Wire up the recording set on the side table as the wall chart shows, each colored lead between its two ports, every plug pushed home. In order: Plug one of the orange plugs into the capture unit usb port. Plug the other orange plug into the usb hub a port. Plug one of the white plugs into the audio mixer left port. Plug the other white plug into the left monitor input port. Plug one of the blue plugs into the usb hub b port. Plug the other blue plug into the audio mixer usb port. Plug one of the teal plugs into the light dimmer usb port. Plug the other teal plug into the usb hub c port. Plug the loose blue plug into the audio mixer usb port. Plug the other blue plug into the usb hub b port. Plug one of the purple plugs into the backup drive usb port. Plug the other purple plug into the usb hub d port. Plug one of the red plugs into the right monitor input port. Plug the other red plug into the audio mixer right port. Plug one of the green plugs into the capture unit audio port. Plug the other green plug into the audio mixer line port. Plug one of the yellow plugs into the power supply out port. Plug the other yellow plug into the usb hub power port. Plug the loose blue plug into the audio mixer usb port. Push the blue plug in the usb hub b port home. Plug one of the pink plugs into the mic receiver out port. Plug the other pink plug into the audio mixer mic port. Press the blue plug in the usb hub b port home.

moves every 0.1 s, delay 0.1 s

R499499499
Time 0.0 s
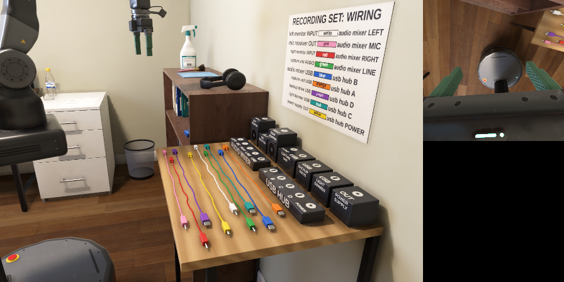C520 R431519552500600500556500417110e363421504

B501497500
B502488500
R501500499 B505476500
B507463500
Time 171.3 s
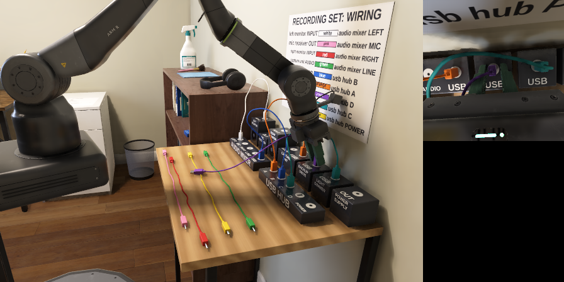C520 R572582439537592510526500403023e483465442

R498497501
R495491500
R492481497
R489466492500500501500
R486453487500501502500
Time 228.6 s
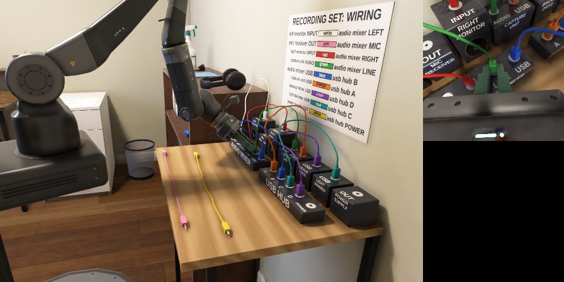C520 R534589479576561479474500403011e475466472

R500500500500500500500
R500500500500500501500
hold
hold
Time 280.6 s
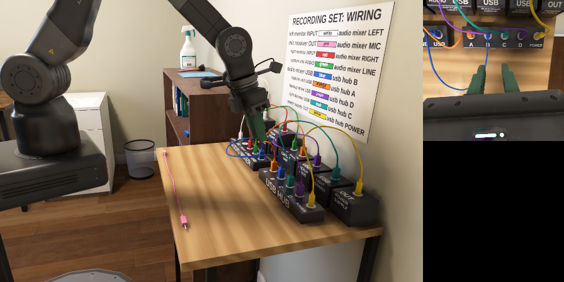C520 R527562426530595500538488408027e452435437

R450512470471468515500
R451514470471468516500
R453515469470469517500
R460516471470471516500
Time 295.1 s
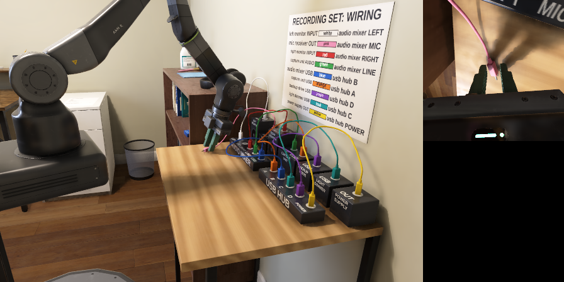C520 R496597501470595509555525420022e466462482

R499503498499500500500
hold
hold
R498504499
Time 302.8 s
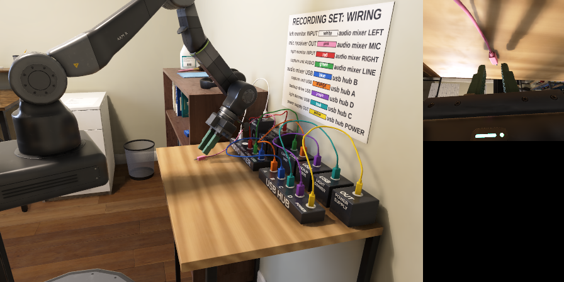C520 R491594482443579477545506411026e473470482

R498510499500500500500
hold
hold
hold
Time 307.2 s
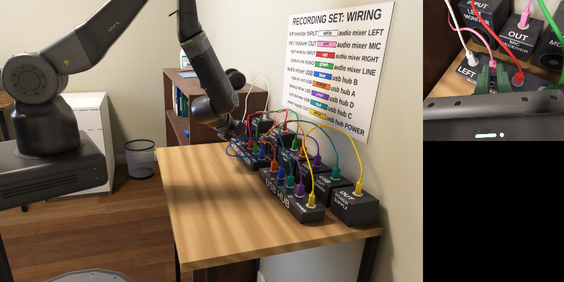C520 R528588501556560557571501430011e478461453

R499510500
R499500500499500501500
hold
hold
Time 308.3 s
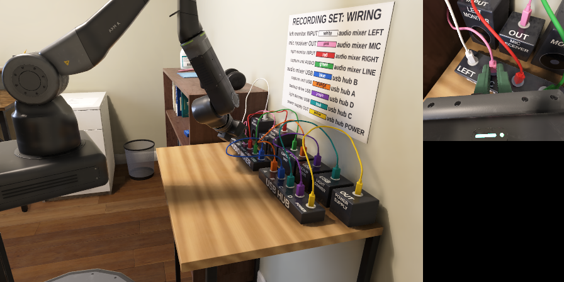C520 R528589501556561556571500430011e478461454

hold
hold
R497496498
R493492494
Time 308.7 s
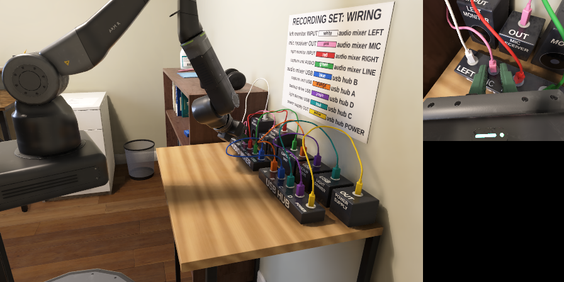C520 R528589501555561556571500430022e478461454

R487484485500501501508
R482473474499502502500
R483464464498505504500
R489460458497508508500
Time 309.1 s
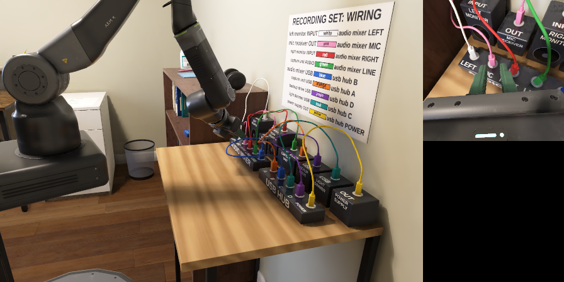C520 R524582495555562555570501429022e473454449

R496462454496510510500
R501467453495511509500
R503472452494512508500
R507479446494514509500
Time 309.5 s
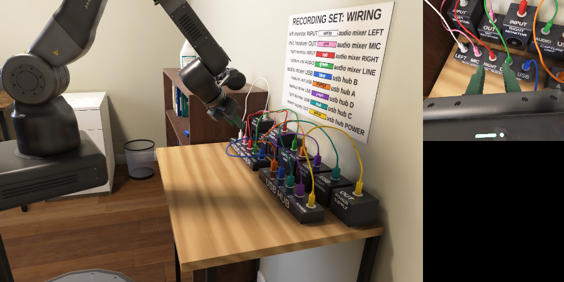C520 R521567476554571545560505420030e455437443

R511487438493515509500
R514494434493515508500
R515500436493515507500
R520509446494514506500
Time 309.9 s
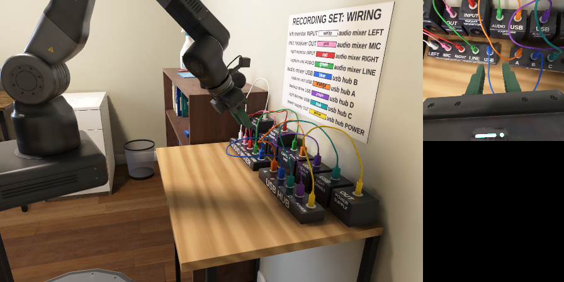C520 R525561451551581528543505410030e447432439

R524516458495511504500
R521517473496507502500
R514513485498505501500
R507507494
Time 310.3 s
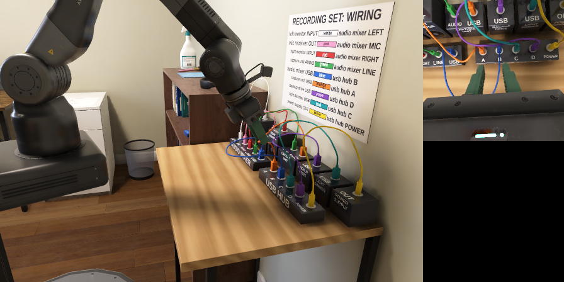C520 R533566433549586515528501404030e455437436

R501502498499501500500
hold
R499499500
R500500500
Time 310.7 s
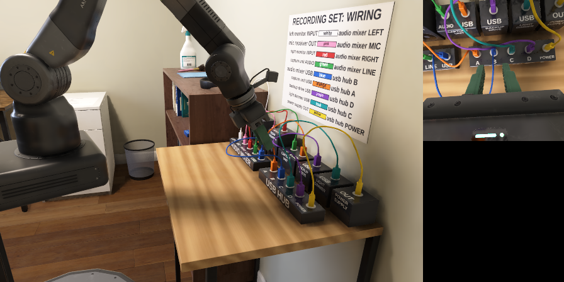C520 R535568431548586513526500404030e458438436

R503505501
R506512502
R512524504
R517534506500500500494
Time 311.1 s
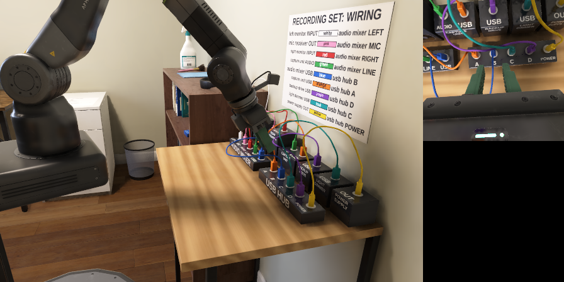C520 R537570431548586513526500403030e460440436

R518535506
R516530505
R512522504
R508516503
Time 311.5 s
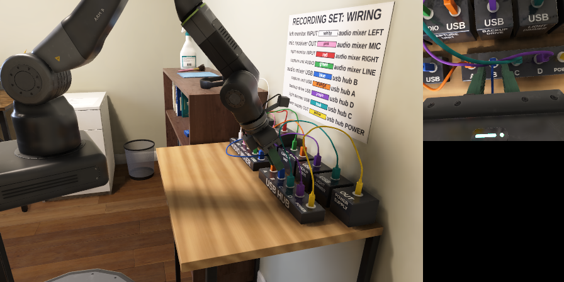C520 R545585433548587513526500403024e473452437

R504508502
hold
hold
R498499500500500500476
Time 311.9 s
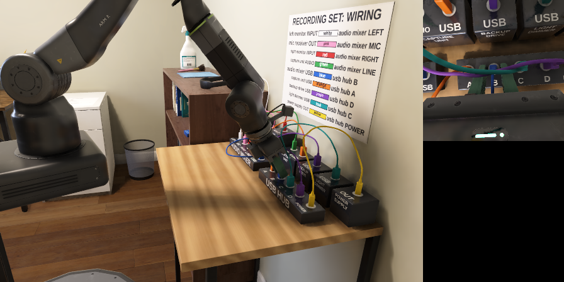C520 R547589434548587513526500404024e476456438

hold
R499499500
hold
hold
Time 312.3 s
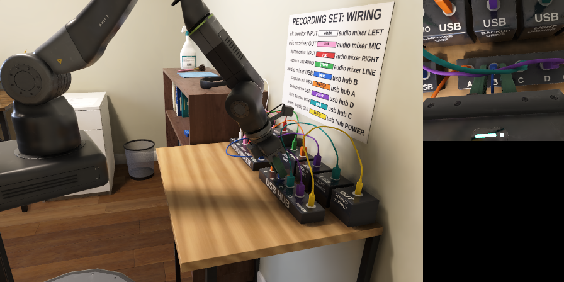C520 R547589434548587513526500404011e476456438

R499499500
hold
hold
R499499500500500501500
R499499501499500504500
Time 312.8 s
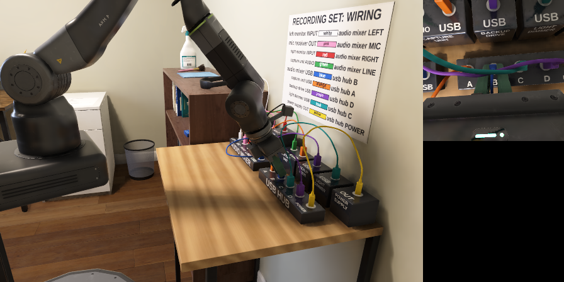C520 R547589434548587513526500403011e476456438

R499500501498500505500
R499502500
R499504500
R499506500
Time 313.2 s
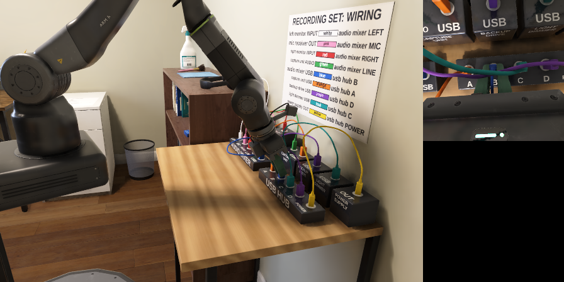C520 R547589434544589512526500404011e476456439

R499508500
R499511500
R500500500500500500500
R499500500500500501500
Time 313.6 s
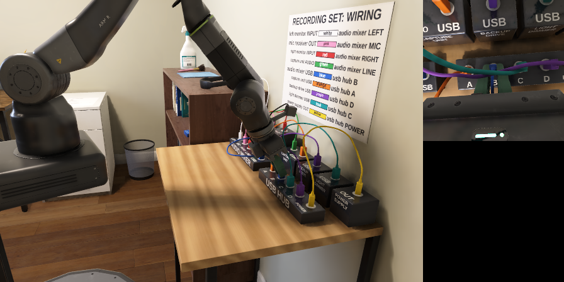C520 R547589434545589512526500404011e477456439

hold
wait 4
R498499500
R498498500
hold
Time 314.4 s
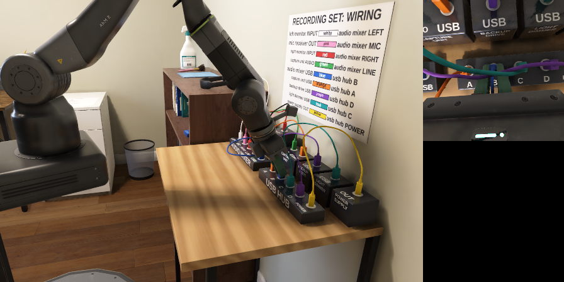C520 R548589434544589512526500404011e476456439

hold
hold
hold
hold
R498498500500500500517
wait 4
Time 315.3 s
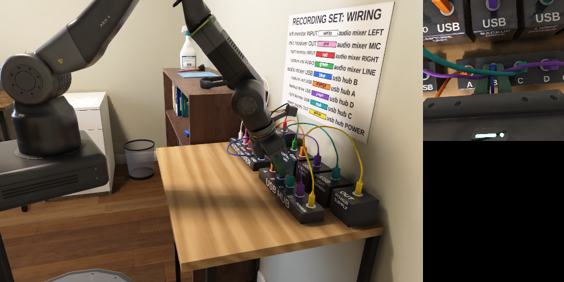C520 R548589434544589512526500403011e476456439

hold
R498496500
R494489499500500499500
R489480497500500498500
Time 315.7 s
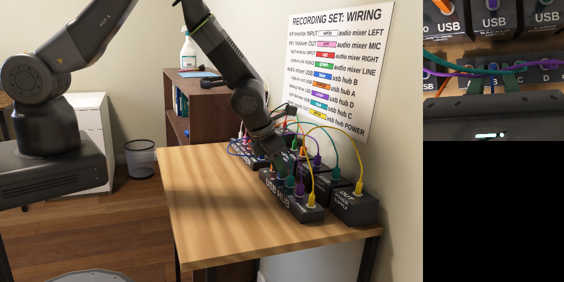C520 R547589434544589512526500404028e476455439

R483471496501500497500
R477461494
R472450493501500498500
R466446492500500498512
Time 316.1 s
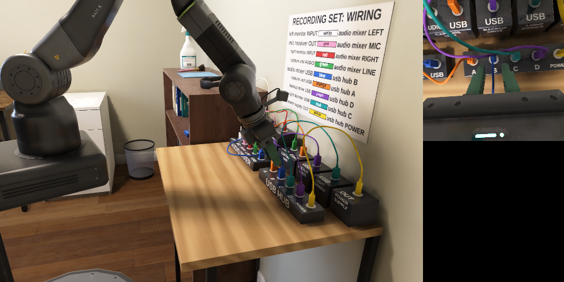C520 R541577432546588513526500403028e466446437

R460448493500500498500
R452456494
R444466496501500499500
R441474497501500498500
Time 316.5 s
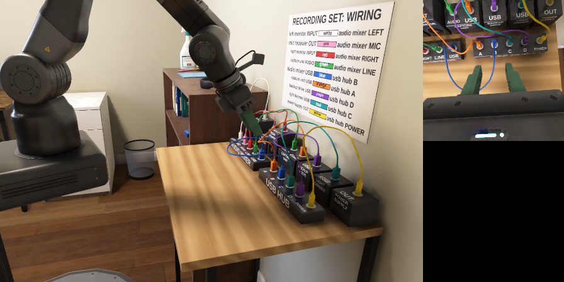C520 R524556429549586513526500403040e443429435

R444479497
R455484498500500499500
R469490499
R483495500
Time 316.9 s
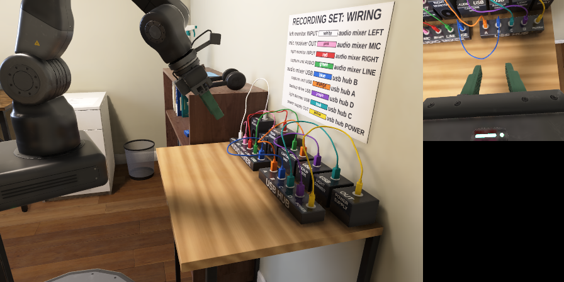C520 R501546428551585514526500403040e419420433

hold
hold
hold
hold
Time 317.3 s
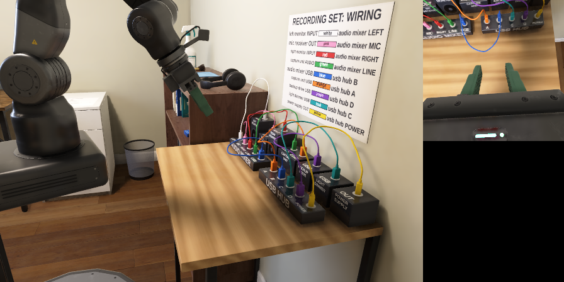C520 R497545428551585514526500403040e414419433

hold
hold
R500500501
hold
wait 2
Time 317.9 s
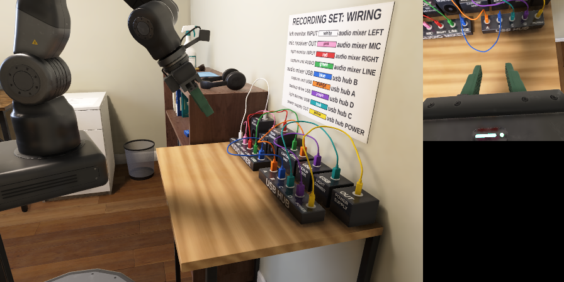C520 R497545428551585514526500403040e415419433

hold
hold
hold
hold
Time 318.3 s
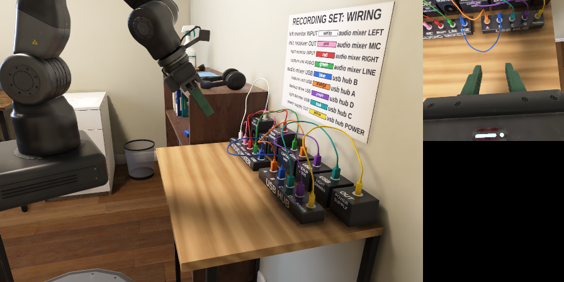C520 R497545428551585514526500403040e415419433

hold
hold
hold
hold
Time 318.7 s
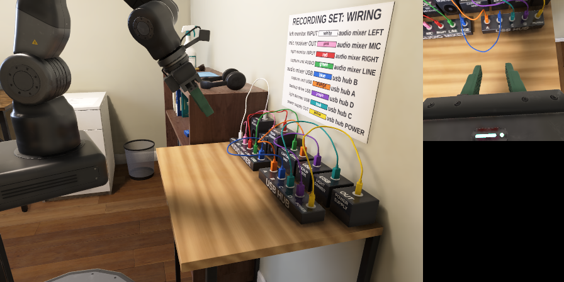C520 R497545428551585514526500403040e415419433

done
